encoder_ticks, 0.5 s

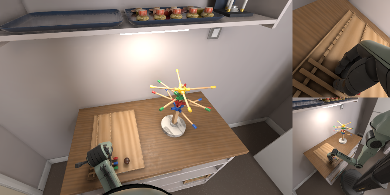R joints -26 -4 123 -11 -93 21, 461 163 28, -15 0 -99, 99 2 -15, 14, tips 19 40 149, 30 72 149, 8 73 150, -13 49 80. Torso joints 696. Base. Head -11 43. Camera 111 -16 821, 72 -14 -68, -19 -98 0
1756,2002,3447,1921,994,2291,14,19,40,149,30,72,149,8,73,150,-13,49,80,696,0,0,2048,1923,2538

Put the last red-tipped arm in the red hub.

1756,2001,3445,1921,996,2292,6,19,42,149,30,66,150,8,66,150,-13,49,80,695,0,0,2048,1923,2539
